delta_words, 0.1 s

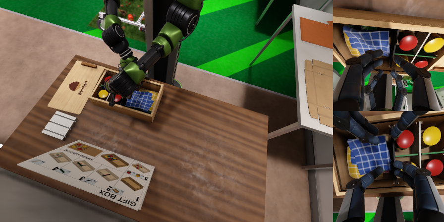R -150 683 472, -10 94 -33, -96 0 29, 24, tips 0 -21 145, 12 20 147, -12 20 147. L -171 679 399, 9 95 29, -96 1 29, 23, tips 0 21 145, 12 -20 147, -12 -20 147. Base. Camera 813, 6 91 41, 100 -7 0

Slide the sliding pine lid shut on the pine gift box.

R left 1 up 7 tipaway 0 close 1t500500500i500500500m500500500 L left 1 up 7 tipaway 0 open 1t500500500i500500500m500500500 B500500500
